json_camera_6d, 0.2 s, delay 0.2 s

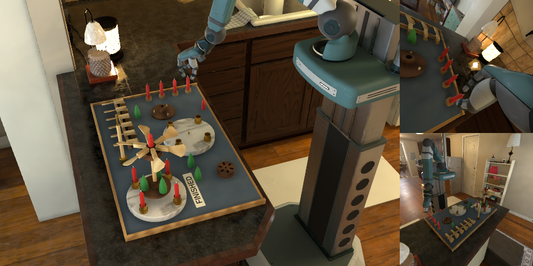R -47 -229 1821, 1 76 65, -86 -33 40, 12, tips 15 27 124, 15 66 125, 6 43 75. Base. Camera 2008, -1 -76 -65
{"arm": {"position": [-0.047, -0.229, 1.821], "rotation": [-0.513, 0.561, -0.649, -0.858, -0.327, 0.396], "gripper": 0.012, "thumb": [0.015, 0.027, 0.124], "index": [0.015, 0.066, 0.125], "middle": [0.006, 0.043, 0.075]}, "base": [0.000, 0.000, 0.000]}

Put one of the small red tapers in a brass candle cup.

{"arm": {"position": [-0.047, -0.214, 1.834], "rotation": [-0.512, 0.560, -0.651, -0.859, -0.326, 0.395], "gripper": 0.005, "thumb": [0.015, 0.032, 0.124], "index": [0.015, 0.061, 0.125], "middle": [0.006, 0.044, 0.075]}, "base": [0.000, 0.000, 0.000]}
